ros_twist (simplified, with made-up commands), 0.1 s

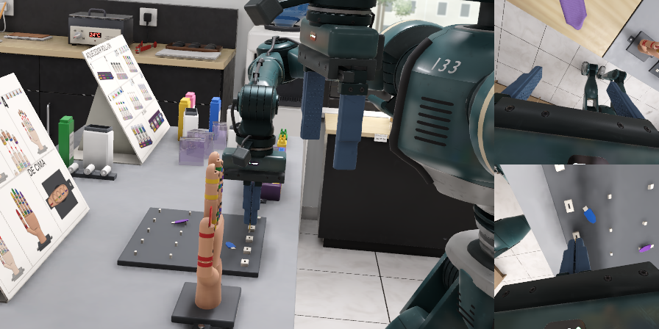R 332 -199 57, -1 0 -100, 97 -25 -1, 1. L 379 340 332, 0 0 -100, 0 -100 0, 110. Base. Camera 619 1072 512, -20 -94 -27, -98 19 7

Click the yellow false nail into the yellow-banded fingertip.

right_twist: {linear: {x: 0.051, y: 0.105, z: 0.227}, angular: {x: 0.00, y: 0.00, z: 0.00}}
right_gripper: {position: 0.000}
left_twist: {linear: {x: 0.000, y: 0.000, z: 0.000}, angular: {x: 0.00, y: 0.00, z: 0.00}}
left_gripper: {position: 0.110}
cmd_vel: {linear: {x: 0.000, y: 0.000}, angular: {z: 0.00}}
